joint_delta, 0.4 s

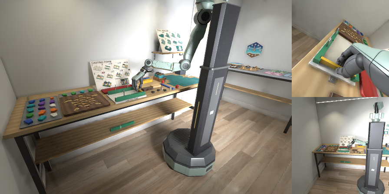R joints -58 9 89 22 -66 -31, 288 509 44, -5 2 -100, 4 100 2, 5, tips 19 42 149, 31 65 150, 8 67 150, -13 52 67. Torso joints 789. Base. Camera -779 1112 488, 77 -50 -39, -54 -84 1

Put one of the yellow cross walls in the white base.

R500501500500499500507t500495500i500505500m500505500r500500500 B500500500
